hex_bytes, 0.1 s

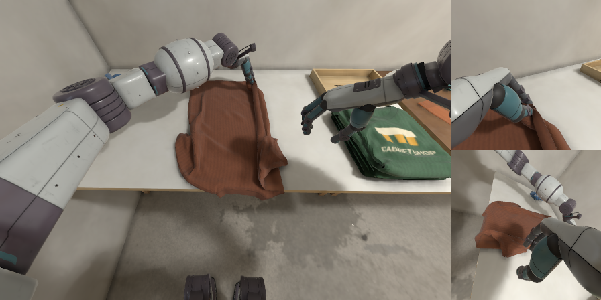R 271 326 288, 0 100 1, -87 0 50, 53, tips 21 21 153, 30 95 154, 6 94 155. L 127 431 741, 47 88 3, -7 7 -100, 0, tips 23 -45 154, 31 -64 155, 5 -61 154. Base. Head 0 55. Camera 493, 0 82 57, 100 0 0

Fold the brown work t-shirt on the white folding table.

8008008008008008008EB8008008008008008008008008007FF7F17FE800800800FFF8008008008008008008008008007E27FB800800800
